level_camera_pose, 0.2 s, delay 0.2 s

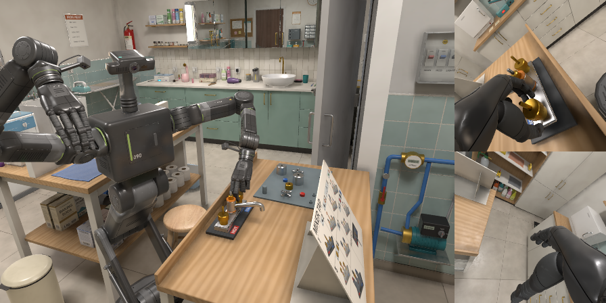R -367 238 699, 0 100 0, 72 0 -69, 96, tips 15 -12 123, 21 106 124, 4 106 125, -13 107 122, -28 104 102. L 21 630 1100, -1 100 -4, 35 4 94, 50, tips 15 -14 124, 24 -79 126, 6 -80 126, -10 -40 66, -22 -40 59. Base. Camera 703, -1 37 93, 100 4 0
R408559425500600500572500431096t500500500i500500500m500500500r500500500l500500500 L505657525499600496535504594050t500500500i500500500m500500500r500500500l500500500 B500500500

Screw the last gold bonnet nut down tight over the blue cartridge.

L505658525500600496485504599050i500499500
